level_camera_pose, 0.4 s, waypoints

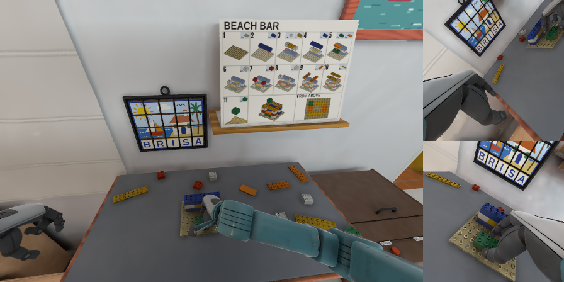R -24 510 284, -26 96 -1, -11 -2 99, 15, tips 17 26 124, 19 65 125, 7 45 63. L -388 394 173, 0 100 0, -15 0 -99, 26, tips 15 -18 124, 15 -75 125, 6 -44 74. Base. Head -16 34. Camera 548, 0 56 83, 100 0 0
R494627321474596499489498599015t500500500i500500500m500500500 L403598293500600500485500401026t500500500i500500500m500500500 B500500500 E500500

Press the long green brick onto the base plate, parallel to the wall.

R493631321474597498489499599000t501530489i500472488 L403599294500600500485500401026
